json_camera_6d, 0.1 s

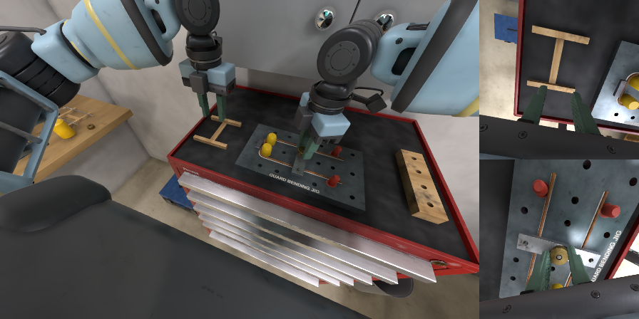R 161 -25 396, 0 63 77, 9 77 -63, 26. L -68 -122 422, 0 63 78, 91 32 -26, 38. Base. Camera 343, 0 -63 -77
{"right": {"position": [0.161, -0.025, 0.396], "rotation": [0.996, -0.073, 0.060, 0.094, 0.770, -0.631], "gripper": 0.026}, "left": {"position": [-0.068, -0.122, 0.422], "rotation": [0.413, -0.708, 0.573, 0.911, 0.317, -0.264], "gripper": 0.038}, "base": [0.000, 0.000, 0.000]}

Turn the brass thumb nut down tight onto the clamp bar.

{"right": {"position": [0.161, -0.026, 0.395], "rotation": [0.942, 0.260, -0.213, -0.336, 0.729, -0.597], "gripper": 0.000}, "left": {"position": [-0.068, -0.121, 0.422], "rotation": [0.413, -0.708, 0.573, 0.911, 0.317, -0.264], "gripper": 0.038}, "base": [0.000, 0.000, 0.000]}
